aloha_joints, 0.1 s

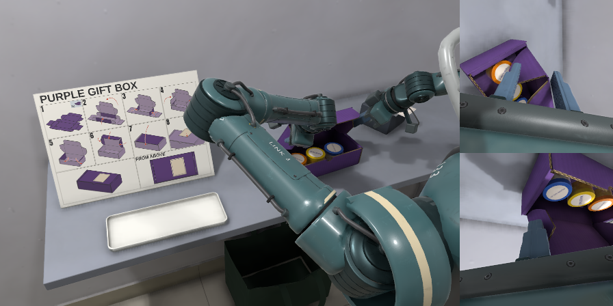R joints 107 46 -116 109 68 -42 36, 551 -139 960, 56 31 -77, -59 80 -12, 0. L joints 114 26 -120 111 53 -59 -13, 550 72 985, 72 -8 -69, 62 -38 69, 47. Torso joints 365. Base. Camera -182 501 1569, 74 -26 -62, -34 -94 -1
[1.988, 0.462, -2.093, 1.935, 0.920, -1.025, -0.233, 0.43, 1.876, 0.809, -2.022, 1.908, 1.189, -0.731, 0.635, 0.00, 0.365, 0.000, 0.000, 0.000]

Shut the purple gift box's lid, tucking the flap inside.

[1.933, 0.472, -2.121, 1.975, 0.829, -1.036, -0.166, 0.42, 1.874, 0.834, -2.056, 1.944, 1.139, -0.711, 0.673, 0.00, 0.365, 0.000, 0.000, 0.000]
